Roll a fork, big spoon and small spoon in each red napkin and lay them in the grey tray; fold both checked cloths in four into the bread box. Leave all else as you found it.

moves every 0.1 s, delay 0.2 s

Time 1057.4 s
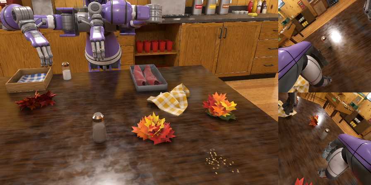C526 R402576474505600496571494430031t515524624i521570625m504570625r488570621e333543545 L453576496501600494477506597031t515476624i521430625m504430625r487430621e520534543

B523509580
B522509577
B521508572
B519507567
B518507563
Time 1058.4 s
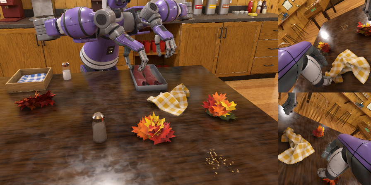C526 R498576461506600499597494475031t515524624i521570625m504570625r488570621e402543488 L530576506504600496432506573031t515476624i521430625m504430625r487430621e565534580

B506502520
B504501513
hold
hold
hold
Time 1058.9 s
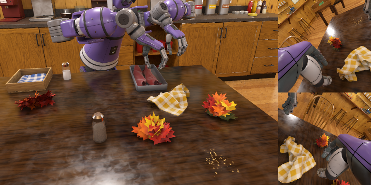C526 R515576464506600499599494484031t515524624i521570625m504570625r488570621e417543482 L543576512504600496425506566031t515476624i521430625m504430625r487430621e570534589

hold
hold
R502502499500499500500 L498502498
R504505499500497500500 L494505496
R507510498500495500500 L490511493500499500500
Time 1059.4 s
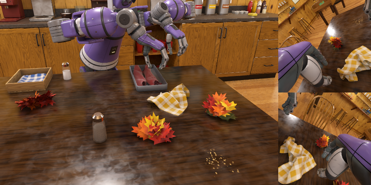C526 R515576464506600499599494485031t515524624i521570625m504570625r488570621e417544482 L543576512504600496425506566031t515476624i521430625m504430625r487430621e570534589

R510514497500493500500 L486515489500498500500
R514518496500491500500 L482518486500498500500
R516521496500489500500 L479520484500498500500
R516522496500488500500 L479522484500498500500
R516522495500488499500 L479522484500497500500e483507475
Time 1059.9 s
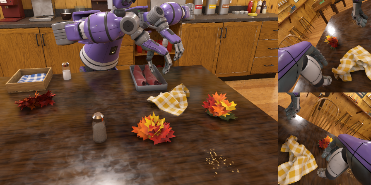C526 R519582463506600500600494495031t515524624i521570625m504570625r488570621e422546481 L537582507504600496423506564031t515476624i521430625m504430625r487430621e567537582

R516522495500489499500 L478522484
R516521495499489500500 L478521484499498500500
R516521496499489500500 L479521484499497500500
R516522496500489500500 L479521484
R514520496500490500500 L481519486500498500500
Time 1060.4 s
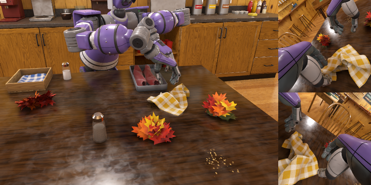C526 R528593460506600501599494516031t515524624i521570625m504570625r488570621e434553480 L526594499504600496421506561031t515476624i521430625m504430625r487430621e558542569

R512517497500491500500 L483517488
R509512497499494500500 L488512491500499500500
R505507498499497500500 L493507494
L496503498
R501501500
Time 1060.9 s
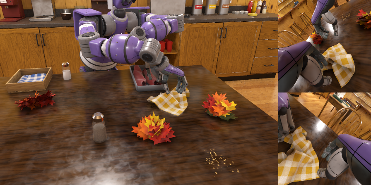C526 R535603458505600502594494533031t515524624i521570625m504570625r488570621e447559482 L517603492505600497419506558031t515476624i521430625m504430625r487430621e549548560

R501500500500500500500
L500500500500499500500
hold
hold
R501503500500499500500 L500503499e500499500
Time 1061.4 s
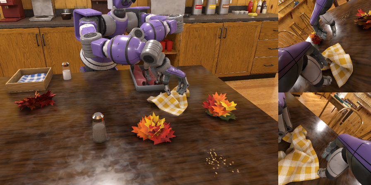C526 R535604458505600502594494534031t515524624i521570625m504570625r488570621e448559483 L516604492505600497419506558031t515476624i521430625m504430625r487430621e548549559

R502507499500498500500e506500502 L501507498e499500498
R505514498500496500500e513503504 L501513496500499500500
R507518497500494500500 L502519494
R508523497500493500500 L502523494500498500500
R508523497500493500500 L502524494e497519498
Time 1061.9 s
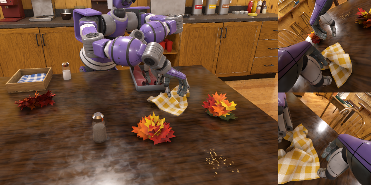C526 R537607458506600502593494537031t515524624i521570625m504570625r488570621e451560484 L516607491505600497418506557031t515476624i521430625m504430625r487430621e547550558

R506522498500495500500 L501522496e497524499
R504519499500497500500 L500519497499499500500e497525500
R502515499 L500515498e498521501
R500513500499499500500 L500513499e498518501
R500511500 L500511500e499514502
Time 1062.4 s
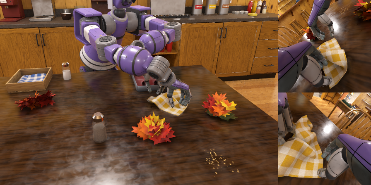C526 R540618457505600503589494546031t515524624i521570625m504570625r488570621e463565489 L517618488505600497417506555031t515476624i521430625m504430625r487430621e545560557

R500509499 L500509500e499512502
R500507500 L500507500e499511502
R500504500 L500505500e499510501
R501502500 Le500505501
hold
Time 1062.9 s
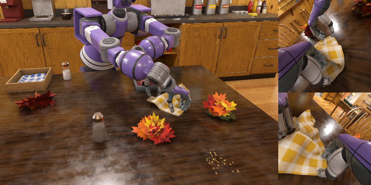C526 R540624456505600503588494547031t515524624i521570625m504570625r488570621e466567491 L516624488505600496416506554031t515476624i521430625m504430625r487430621e545568558

hold
hold
L500501500
R499501500
R499503500 L500502501
R500504500 L500503500
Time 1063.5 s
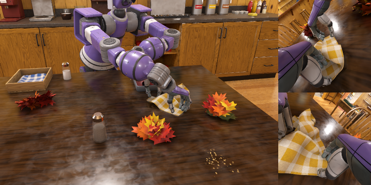C526 R540624456505600503588494547031t515524624i521570625m504570625r488570621e466567491 L516624488505600496416506554031t515476624i521430625m504430625r487430621e545569558

R501503500 L500504500
hold
hold
R500502500
hold
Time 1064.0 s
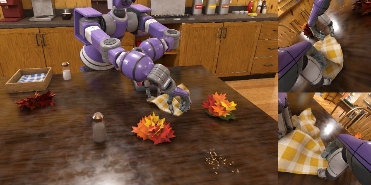C526 R540625456505600502588494547031t515524624i521570625m504570625r488570621e467568491 L516625488505600496416506554031t515476624i521430625m504430625r487430621e545570558

Lt501501501
hold
R500503500 L500502500
L500503500t501502500
hold
R500504500t500502500i500498500m500498500r500498500 Lt501500500i500502500m500502500r500502500
Rt500504500i500499500m500499500r500495500 Lt501496500r500505500
Rt501509498i500497499m500498499 L501504500t501489498i500504499m500503499
Rt500502500i500501500m500499500r500498500 Lt502484496i500507498m500504498r500504500
R500503500t500505499i500497500m500498500r500497500 L501503499t502485496i500507499m500504499
R500503500t501510497i500494499m500497499 Li500505499m500503499r500502500
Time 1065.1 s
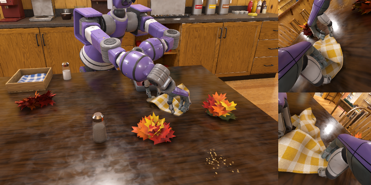C526 R540625456505600502588494547024t515529623i521568625m504568625r488566621e467568492 L516626488505600496416506555022t515469623i521433625m504432625r487434621e545570559

Rt502518494i499489497m500494498 L500501499t500497500r500502500
Rt501515496r500498500 L500502500t499502501m500502500r500503500
Rt500506499i500496500m500497500 L500503500t499505502i500498501m500501501
R500502500t498484505i501507503m500504502r500504500 Lt499506502r500502500
R500503500r500504500 L500503500501500500500t499506502i500497501
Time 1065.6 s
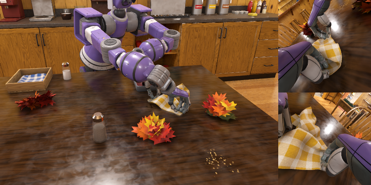C526 R540626456505600502588494547000t517545619i520558622m504562623r488563621e467568492 L517626488505600496416506554006t516459621i521439623m504436623r487438622e544570559

R500500500t499485504i500508502 L500500500500500500500t499506502i500498501r500501500
Rt499487503m500503501 Lr500501500
Rt500488503
Rt500489502i501500500 Lt500502501r500501500
Rt500490502i500499500m500499500
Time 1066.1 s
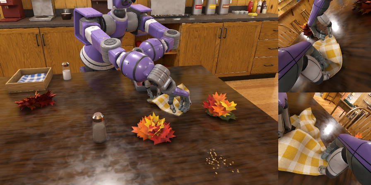C526 R540625457506600503588494547021t515531623i521567625m504567625r488567621e467568492 L517626488505600496416507554012t515463623i521436625m504437625r487440621e544570558

Lt500503501
Rt500492501
Rt500497501r500498500
Rt500505499i500497499m500499499r500494500 L500503499t500505501r500499500
Rt500503500i500498500m500498500r500499500 Lt500506502m500499501r500496500
Rt500505499i500497500r500496500 L500503500t500507502i500499501r500495500
Rt501510498i500495499m500497500 Lt500505502i500501501m500501501r500497500
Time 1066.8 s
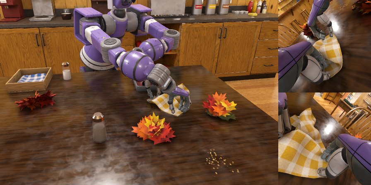C526 R540625457505600502588494547024t515527624i521566625m504566625r488564622e467568492 L517626488505600496416507554012t515464623i521436625m504437625r487440621e544570558

Rt500501500i500499500m499500500r500498500 L500504500t500501501i500501500m500501500r500504500
Rt501506499i500496499m500498499r500497500 Lt501496499i500505498m500503499
Rt500495501i500502500m500501500r500502500 Lr500505500
R500503500t500501500i500499500m500499500r500498500 Lt501496499i500503499
R500504500t500498501i500501501m500499501r500501500 L501503500t501494498i500503499m500502499
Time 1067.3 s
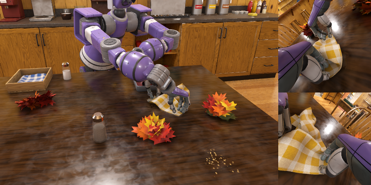C526 R540626456505600502588494547013t515534623i521561625m504563625r488561622e467568492 L517626488505600496416507554011t515463623i521438625m504437625r487440622e544570558

Rt500501500i500499500m500499500r500498500 Lt501493498i500504499m500502499
Rt501510497i500494498m500497499r500498500
Rt500498501i500499500m500499500 L500503500t500497499i500501500m500501500
R500503500t500502500i500498500m500498500r500497500 L500503500t500499500
Rt500504499i500497499m500498499 Lt500500501i500500501r500501500
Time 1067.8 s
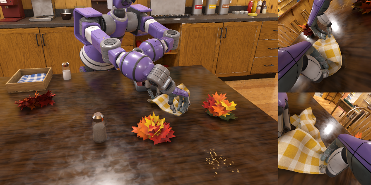C526 R540626456505600502588494547009t515537623i521560624m504562625r488559622e467568492 L517626488505600496416507554001t516457621i521443623m504440624r487442621e544570559

R500504500t501506498i500495498m500497499r500498500 Lt500501501i500499501m500501501
Rt500503499i500497499 L500504500t500502501
Rt500498501i500500501m500500501r500499500 Lt500503501r500502500
Rt500496502i500502501 L500504500t499504502i500498501
R500504499t500495502i500502501r500499500 Lt499505502m500500501
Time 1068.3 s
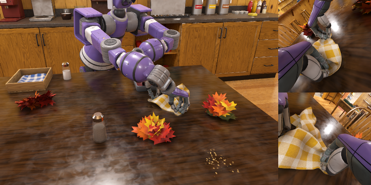C526 R540626457506600502588494547000t516543621i521555623m504558623r488556622e467568492 L517626488506600495416507554001t516457622i521443624m504440624r487443621e544570559

Rt500497502i500501501m500500501r500499500 Lt499504502
Rt500498501r500499500 Lr500501500
Rt500501500i500498500m500499500r500499500 L500504500t500502500i500501500m500501500
Rt500507498i500495498m500497499r500498500 Lt500497499i500503499m500503500
R499504500t500510497i500493498m500496499 Lt500494497i500505498m500504499
Rt501512495i499492497m500496499 Lt501487495i500508497m500505498
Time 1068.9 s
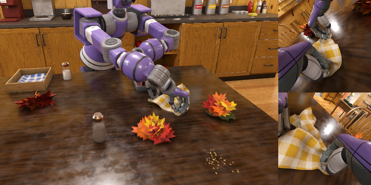C526 R540626457506600502588494547000t516542622i521555624m504558624r488555622e468568492 L517626487506600495416507554001t516457623i521442625m504441625r487445622e544570559

Rt501510495i499492497m500496499r500499500 Lt501487494i500507497m500505498
Rt502510495r500498500
R499504499i500491497
Rt503510496 Li499507498
hold
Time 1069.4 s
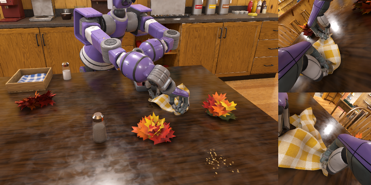C526 R540626457506600503588494547000t514546621i521553624m504553623r488552622e467568492 L517626487506600496416507554000t516453621i521445624m504443623r487445621e544570559

R499505500t503511496m501498499 L499504500
Ri499491496m501497499 Lt501490496r500501500
R500501499500500500500t501496504i499498501m500499502r500496500 L500500500500500500500
hold
R500501500t501498502i500497500m500497501 L501501499t502489496i500508497m500504499
Rt500502501i500494499m500495500
Ri500493498m500495500 Lr500501500
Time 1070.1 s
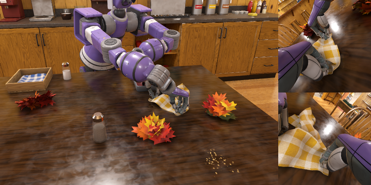C526 R541625456506600503588493547000t515545624i521554626m504552625r488548622e468568492 L517626487506600495416507554000t516453621i521444624m504444624r488446621e544570559

Rm500497499 L500501500t501489495i499509497m501504499
Rt502509497i499492497m500497498 Lt501488495
Rt503519493i498486495m501493497 Lr500501500
Rt503524490i497483493m501491496 Li499510496
Rt503520492i498485494m501493497 Lt501492497i499507497m500503499r500501500
Rt501508496i496492496m500500498r500504500 L500502500t500496498i499505498m500502499
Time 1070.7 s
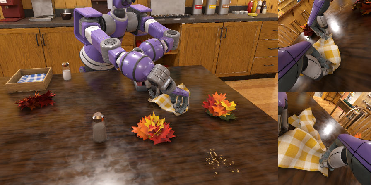C526 R540625456506600502588493547000t514546625i522552626m504549625r488547622e467568492 L517626487506600495416507554000t516453622i521444625m504445624r488447621e544570559

Rt500493500i496505500m500507500r500507500 L500503500t500499500i499503499m500501500
Rt500488501i498507501m500508501r500507500 Lt500501500i500502499
Ri500506501m500507501r500506500 L500504500t499502501i500502500m500500501
Ri499506500m500507501 Lt499502501i500501500
hold
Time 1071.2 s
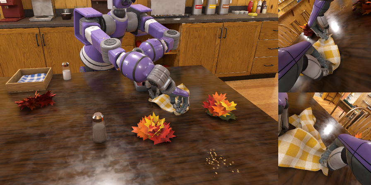C526 R540626456506600502588493547000t514549622i522552625m504552624r488553621e467568492 L517626487506600495416508554000t516454622i521444625m504445624r488448621e544570559

Rt501495501i498503500m500502500 L500503500t499502501
Rt501502501i499497500m500496500r500495500 Lt500497499i500504499m500501500r500501500
R500503499 L500504500t501490496i500508497m500503499
Ri500495500m500495500r500495500 Lt501485493i499511496m500505498
Rt500504500i500495500m500495500r500495500 Lt501485493
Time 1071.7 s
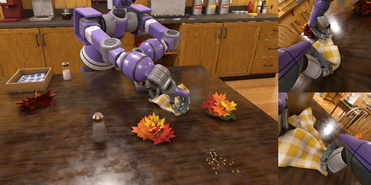C526 R541626456506600502588493547001t514541624i521557625m504557625r488556622e467568492 L517626487506600495416508554000t516455623i521444625m504445625r488448622e544570558

Ri500495500m500495500r500495500 Li499510496
Rt500504500i500493499m500495500
Rt500504498i500495498m500498499
Rt501513495i499490496m500496497
Rt502523491i498484494m501492496
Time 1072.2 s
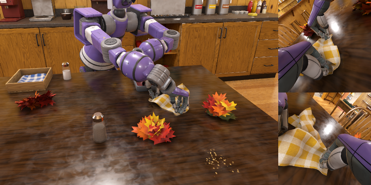C526 R540625456506600502588493547000t515543625i521553626m504550626r488547622e468568492 L517626487506600495416508554000t516454622i521445625m503446624r488449621e544571558

Rt503525490i498483493
hold
hold
hold
Ri496488495
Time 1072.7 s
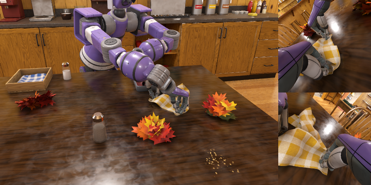C526 R540625456506600502588493547000t514545625i523549625m505548625r488547622e468568492 L517626487506600495416508554000t516454622i521445625m504446624r488449621e544571558

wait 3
Rt503523491m500493497
hold
hold
Rt503523490
Ri495487494
hold
